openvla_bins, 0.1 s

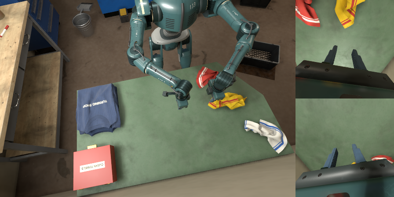R 185 31 894, 8 38 92, -15 -91 39, 44. L 373 -11 893, 9 38 92, 16 91 -39, 45. Base. Camera 1843, -8 -38 -92

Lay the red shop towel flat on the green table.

128 128 128 128 128 128 102 128 128 128 128 128 128 103 128 131 128
